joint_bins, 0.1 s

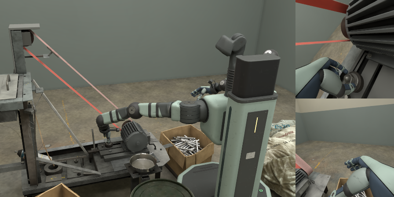R joints 142 33 37 135 9 27 18, 454 -18 344, 7 76 -65, 99 -10 -1, 81, tips 13 -10 103, 18 89 104, 3 90 105, -11 90 102. L joints 81 43 -18 29 -56 -14 -14, 535 519 67, -3 -8 -100, -97 25 1, 17, tips 13 -20 104, 14 -62 106, 6 -37 54, -9 -35 48. Torso joints 270. Camera -1194 868 1130, 87 -30 -40, -32 -95 3

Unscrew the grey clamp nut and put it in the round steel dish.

128 128 128 128 128 128 128 255 128 128 128 128 128 128 128 128 128 128 128 128 123 130 140 121 127 117 110 58 128 128 128 128 128 128 128 127 129 128 128 129 128
